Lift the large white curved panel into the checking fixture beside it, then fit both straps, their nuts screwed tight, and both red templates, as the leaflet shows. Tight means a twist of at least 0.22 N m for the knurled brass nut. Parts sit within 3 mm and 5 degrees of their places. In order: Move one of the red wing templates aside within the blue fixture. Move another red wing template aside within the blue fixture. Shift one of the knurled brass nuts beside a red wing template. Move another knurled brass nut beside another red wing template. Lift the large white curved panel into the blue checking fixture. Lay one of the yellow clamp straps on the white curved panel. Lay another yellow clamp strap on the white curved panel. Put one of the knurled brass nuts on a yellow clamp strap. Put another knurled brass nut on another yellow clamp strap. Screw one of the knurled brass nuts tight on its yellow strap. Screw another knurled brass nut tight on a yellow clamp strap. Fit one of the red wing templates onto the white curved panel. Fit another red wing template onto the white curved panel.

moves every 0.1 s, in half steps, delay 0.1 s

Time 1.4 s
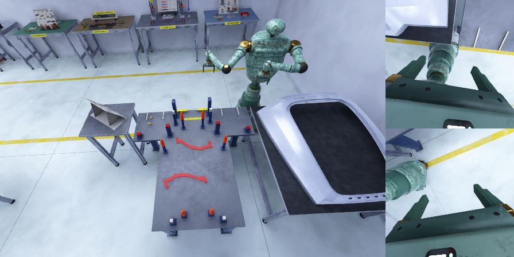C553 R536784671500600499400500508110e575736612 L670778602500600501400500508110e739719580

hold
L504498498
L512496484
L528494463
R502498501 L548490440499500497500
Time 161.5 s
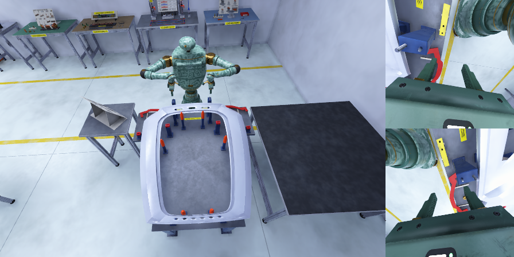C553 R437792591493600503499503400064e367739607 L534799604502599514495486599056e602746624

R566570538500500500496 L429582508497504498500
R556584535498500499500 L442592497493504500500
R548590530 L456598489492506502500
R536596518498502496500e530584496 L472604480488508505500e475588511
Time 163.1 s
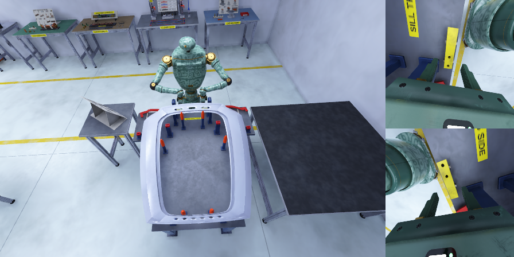C553 R454845595500600500495500400056e383776605 L516845598500600500506500600056e585779620

R497566501500486500500 L482564499500486500500
R496574502500486500500 L481574501500486500500
R499560502500488500500 L485562498500490500500
R499544502 L493546500499494502500
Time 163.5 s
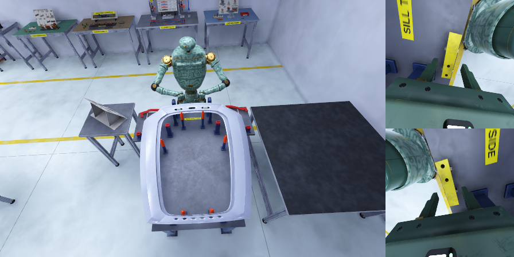C553 R453857595500600500502500400056e384781608 L513857597500600501497499600056e580785621

R499532502 L497532501
R499526502 L499526502
R500522500 L499524502498500499500
R499514502
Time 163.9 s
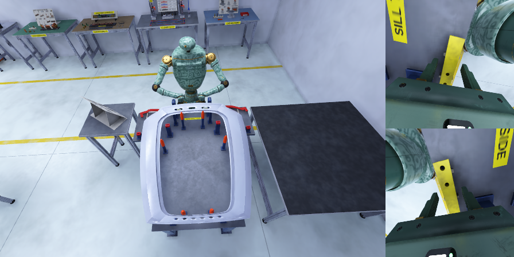C553 R453864595500600500504500400056e386785610 L512864597500600500495500600056e578789622

L500504500
hold
R502498501500500500460 L500500500500500500460
R502498501500500500460 L500500500500500500460
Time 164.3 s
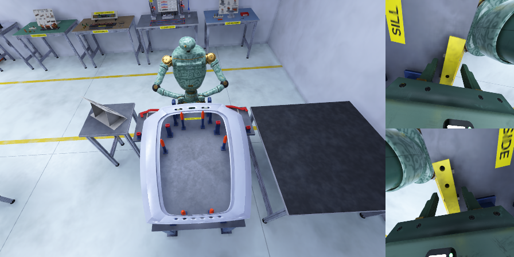C553 R453865595500600500504500400054e386786610 L512866597500600500495500600056e577790623

R500500500500500500460 L500498500500500500460
R500500500 L500498500500500500490
L500498500500500500490
L500498500500500500490
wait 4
R500470500498500499500 L499470502
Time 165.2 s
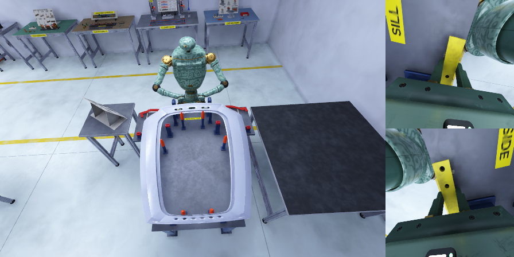C553 R454865595500600500504500400029e386786610 L512866597500600500495500600029e577790623

R502442501498498499500 L499442502
R505424507497492498500 L500422507500494500500
R509420517495484501500 L505416512502486497500
R517412531489468503500 L510404522506472494500
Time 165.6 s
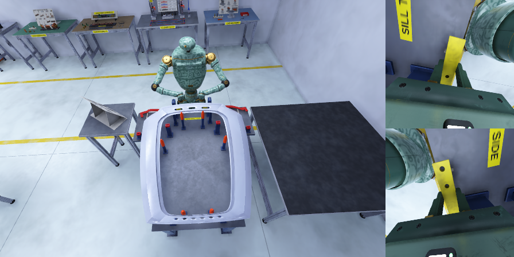C553 R454856595501600499507498400029e384782609 L512856598500600500494500600029e580786621

R523408541485452503500 L515396527507460492500
R526402538483442502500 L519390527508454491500
R526400524487440502500 L519392523508452491500
R524402502499434502500 L520394505503452495500
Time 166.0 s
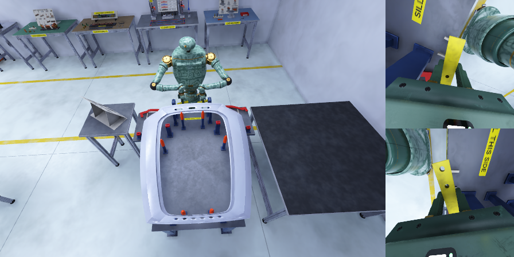C553 R458836602502599488537488408029e384774603 L515835602504600503469498595029e584774615

R520404486511426502500e500442477 L522394490498452499500
R508404470516422500500e491444488 L525396473495454501500
R494406462516422500500e483444493 L524398458491454504500
R478408455510428503500e481442496 L525400448488454505500
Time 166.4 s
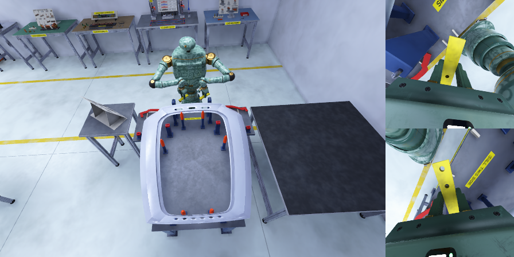C553 R461816600507600494578491438029e384762599 L520813600504600504439499579029e589757612

R462412450503434506500 L528402442488454505500
R447418449499436509500 L534412441488454505500
R439426449498440511500 L541426441488452505500
R452458463498458508500 L553452440494448503500
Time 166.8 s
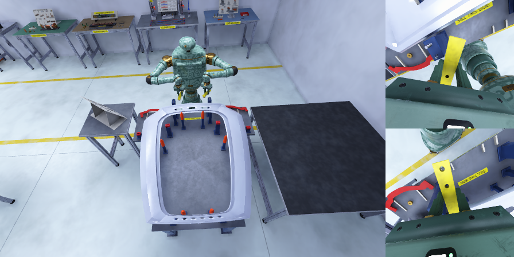C553 R453798590504600500599496484029e379750599 L526793588501600497416502555029e594742615

R471490479500476504500 L566478441501442503500
R489504491499490502500 L579504442506440501500e519506520
R498502496499496502500 L583520444508442502500
L563532458506456501500
